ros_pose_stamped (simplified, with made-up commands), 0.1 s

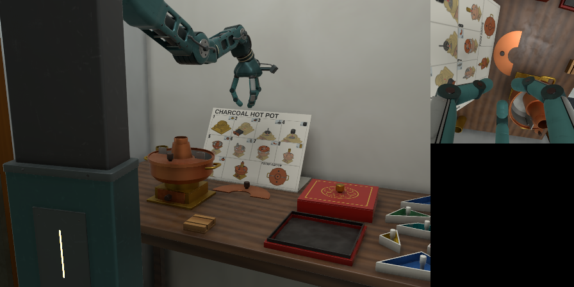R 690 -170 325, 0 0 -100, -88 47 0, 33, tips 0 -25 152, 21 12 152, -22 12 152. Base. Camera -832 -505 542, 93 28 -23, 29 -96 0
pose: {position: {x: 0.6900, y: -0.1700, z: 0.3255}, orientation: {x: -0.513, y: 0.858, z: 0.000, w: 0.002}}
gripper: {position: 0.0330}
thumb: {thumb_x: 0.0000, thumb_y: -0.0248, thumb_z: 0.1522}
index: {index_x: 0.0213, index_y: 0.0123, index_z: 0.1525}
middle: {middle_x: -0.0216, middle_y: 0.0125, middle_z: 0.1520}
base: {forward: 0.0000, left: 0.0000, turn_left: 0.000}

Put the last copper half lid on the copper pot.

pose: {position: {x: 0.6904, y: -0.1699, z: 0.3039}, orientation: {x: -0.513, y: 0.858, z: 0.000, w: 0.001}}
gripper: {position: 0.0331}
thumb: {thumb_x: 0.0000, thumb_y: -0.0243, thumb_z: 0.1521}
index: {index_x: 0.0213, index_y: 0.0125, index_z: 0.1524}
middle: {middle_x: -0.0216, middle_y: 0.0127, middle_z: 0.1520}
base: {forward: -0.0001, left: 0.0000, turn_left: 0.000}
